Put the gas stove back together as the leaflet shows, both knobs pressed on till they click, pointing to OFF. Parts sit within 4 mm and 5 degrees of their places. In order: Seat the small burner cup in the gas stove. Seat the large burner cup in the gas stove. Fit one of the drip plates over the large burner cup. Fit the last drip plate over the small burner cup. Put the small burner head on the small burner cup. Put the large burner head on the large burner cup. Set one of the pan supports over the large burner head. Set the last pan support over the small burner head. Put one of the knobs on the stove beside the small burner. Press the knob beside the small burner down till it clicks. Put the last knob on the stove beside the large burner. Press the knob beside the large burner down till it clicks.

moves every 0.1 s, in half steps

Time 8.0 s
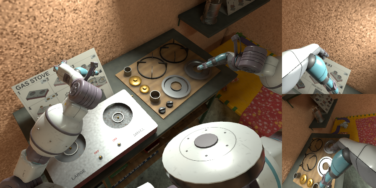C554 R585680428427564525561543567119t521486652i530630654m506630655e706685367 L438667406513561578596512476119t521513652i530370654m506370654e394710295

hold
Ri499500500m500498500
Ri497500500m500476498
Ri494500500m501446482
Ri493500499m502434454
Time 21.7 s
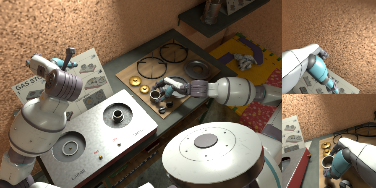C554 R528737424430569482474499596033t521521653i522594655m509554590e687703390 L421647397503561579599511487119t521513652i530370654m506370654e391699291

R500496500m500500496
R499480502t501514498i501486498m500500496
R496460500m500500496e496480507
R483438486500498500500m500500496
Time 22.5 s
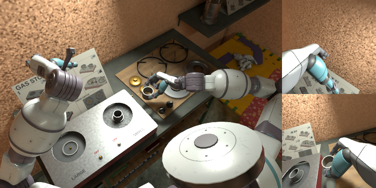C554 R514717415431569477467499594032t521522653i521594655m509554581e677700400 L421647397503561579599511487119t521513652i530370654m506370654e392699291

R418464443500482500500e417500559
R417472440500482500500m500502499e410498556
R416478439500482500500e409500553
R413482440499482502500e402504549
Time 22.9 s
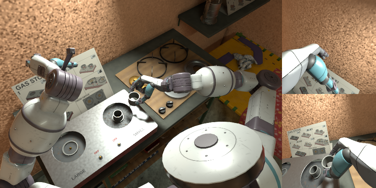C554 R496711401436569467454499589033t521522653i521594655m509556579e657700412 L421646397503561579599511487119t521513652i530370654m506370654e392699291

R413486440499482502500e398504544
R414490438500482500500e399504540
R414490438502482501500e395502535
R414492438502482501500e394502529
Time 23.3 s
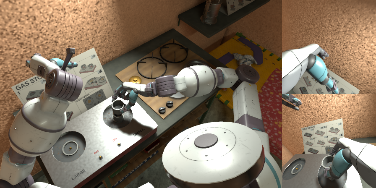C554 R477709387441569459442499582033t521522653i521594655m509556579e635701421 L421647397503561579599511487119t521513652i530370654m506370654e392699291

R414494438499482502500e393502522
R414494438499482502500
R414498438500482500500
R414500438500482500500
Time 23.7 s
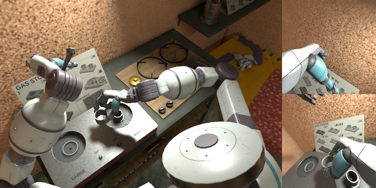C554 R460708375446569452433499574033t521522653i521594655m509556579e611701425 L421646397503561579599511487119t521513652i530370654m506370654e392699291

R413500440501482503500e393500501
R413504440501482503500e398498497
R414508438500482500500
R414512438499484502500
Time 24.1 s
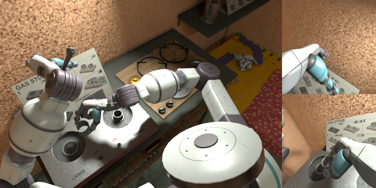C554 R439709359455569444422499562033t521522653i521594655m509556579e587701425 L421646397503561579599511488119t521513652i530370654m506370654e392699291

R417522440501486503500
R427538447501490503500
R440550457
R466552476500500500500e466530486
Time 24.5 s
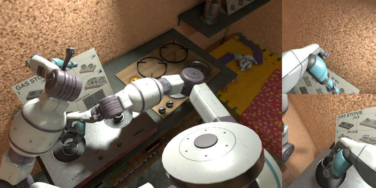C554 R424718348459569441418499557033t521522653i521594655m509556579e569706420 L421647397503561579599511487119t521513652i530370654m506370654e392699291

R488542492500500500500e492522495
R501524503e506516499
R503510502e504508500
hold
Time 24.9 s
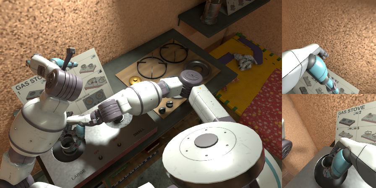C554 R424722348458569441418499557033t521522653i521594655m509556579e568709419 L421647397503561579599511487119t521513652i530370654m506370654e392699291

hold
hold
R500504500
R501508498
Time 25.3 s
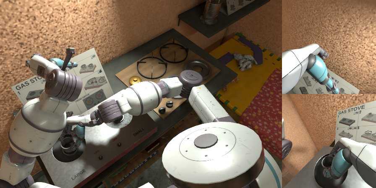C554 R424723348458569441418499557033t521522653i521594655m509556579e568709419 L421646397503561579599511487119t521513652i530370654m506370654e391699291

R501512498
R500512500
R500510500
R500510500
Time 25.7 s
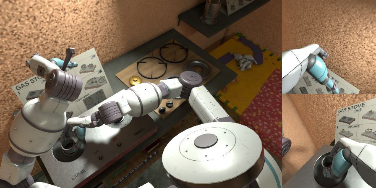C554 R424725347458569441418499557033t521522653i521594655m509556579e568711419 L421647397503561579599511487119t521513652i530370654m506370654e391699291

R500512500
R500512500
R500508500
R500506500
